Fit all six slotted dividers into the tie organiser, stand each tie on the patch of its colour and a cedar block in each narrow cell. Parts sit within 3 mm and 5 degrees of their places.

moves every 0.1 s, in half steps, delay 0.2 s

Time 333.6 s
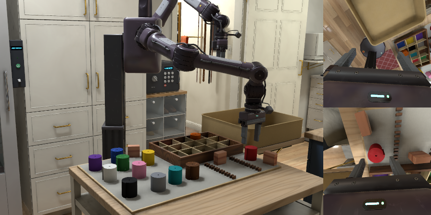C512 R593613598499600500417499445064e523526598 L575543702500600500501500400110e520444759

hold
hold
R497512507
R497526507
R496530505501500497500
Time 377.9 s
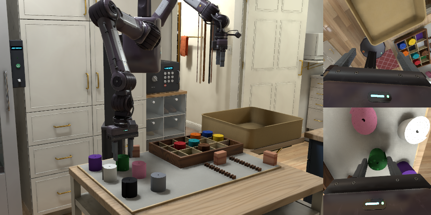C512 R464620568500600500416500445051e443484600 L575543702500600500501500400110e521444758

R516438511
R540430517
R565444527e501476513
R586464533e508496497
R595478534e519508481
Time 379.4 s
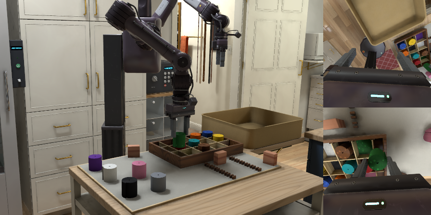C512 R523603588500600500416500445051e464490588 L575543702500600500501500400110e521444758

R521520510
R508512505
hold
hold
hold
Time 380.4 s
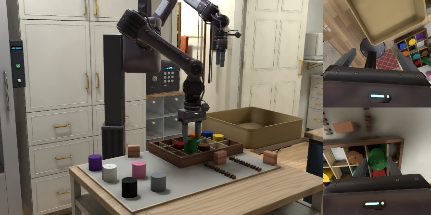C512 R530612591500600500416500445051e472496586 L575542702500600500501500400110e521444758

R498530501
R498520504
R497510502
hold
hold
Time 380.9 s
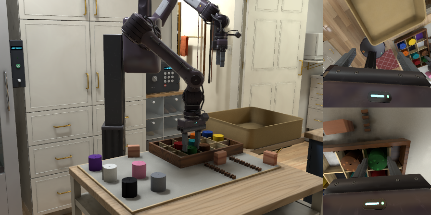C512 R530618591500600500416500445051e475498585 L575542702500600500501500400110e521444758

hold
R498498501
hold
hold
hold
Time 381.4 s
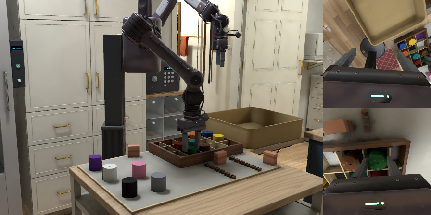C512 R530618591500600500416500445051e475498585 L575543702500600500501500400110e521444758

R498498501500500500513
hold
hold
hold
hold
R497482502
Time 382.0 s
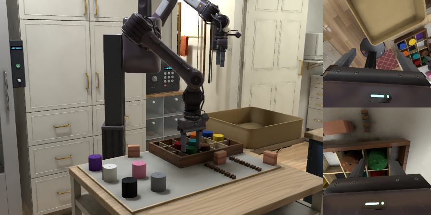C512 R530618591500600500416500445064e475498585 L575542702500600500501500400110e521444758

R496462500
R472460482
R443472460
R425486446
R418494439
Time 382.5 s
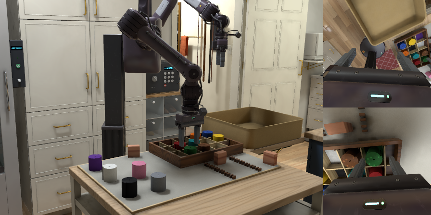C512 R524611586500600500416500445064e468492587 L575543702500600500501500400110e521444758

R417498437
R417498437e472476516
R417498437497500499500e474482515
R418496439e482484512
R423496443e490490507
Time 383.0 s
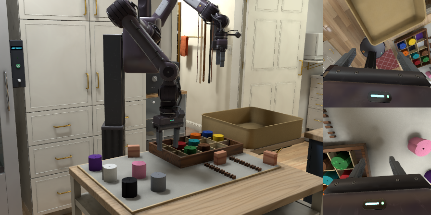C512 R499611567500600500416500445064e459483592 L575542702500600500501500400110e521444758

R426498445e495496503
R436500453e498500501
R446502461e502504499
R460506471e504510495
R472512482
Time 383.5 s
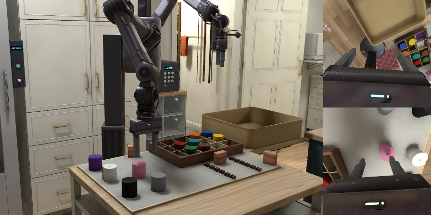C512 R483611554500600500416500445064e457481593 L575543702500600500501500400110e521444758

R485510491
R494502499
hold
hold
R499514503
R499528503
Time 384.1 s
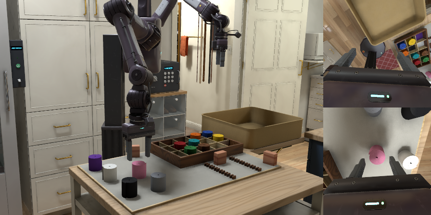C512 R479613551500600500416500445064e457482593 L575542702500600500501500400110e521444758

R499530503
R499524503
R497512502
hold
hold
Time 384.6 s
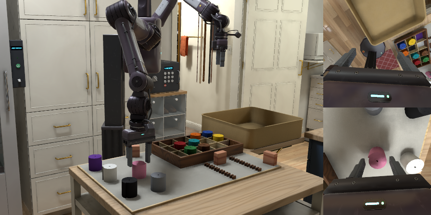C512 R480620551500600500416500445064e460487590 L575543702500600500501500400110e521444758

hold
R499498503500500500482
hold
hold
hold
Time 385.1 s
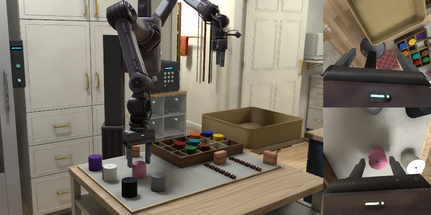C512 R480620551500600500416500445064e460487590 L575542702500600500501500400110e521444758

R497498502
hold
R497494502
R498478501
R500458504500500500490
R506440520
